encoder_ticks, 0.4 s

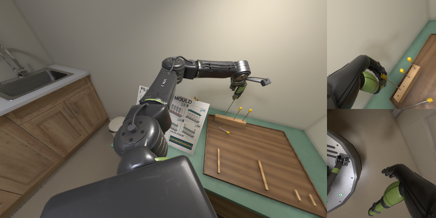R joints 19 27 -108 30 106 -22 21, 123 -333 437, -71 23 -67, 61 -28 -74, 96, tips 15 -12 123, 21 106 124, 4 106 125, -13 107 122, -28 104 102. L joints 104 61 -106 78 67 -59 52, 610 461 1047, 6 2 -100, -89 -45 -6, 2, tips 15 -37 123, 25 -59 126, 6 -49 123, -10 -41 57, -22 -41 52. Torso joints 451. Base. Head 73 42. Camera 48 81 1427, 22 71 -67, 96 -29 0
2269,2360,820,2385,3251,1798,2292,96,15,-12,123,21,106,124,4,106,125,-13,107,122,-28,104,102,3229,2737,845,2932,2811,1372,2640,2,15,-37,123,25,-59,126,6,-49,123,-10,-41,57,-22,-41,52,451,0,0,2048,2878,2524

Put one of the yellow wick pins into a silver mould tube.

2268,2358,822,2382,3253,1797,2288,96,15,-12,123,21,106,124,4,106,125,-13,107,122,-28,104,102,3363,2853,851,3024,2828,1251,2603,0,17,-48,120,22,-48,122,6,-49,122,-10,-42,56,-21,-41,51,451,0,0,2048,2877,2524
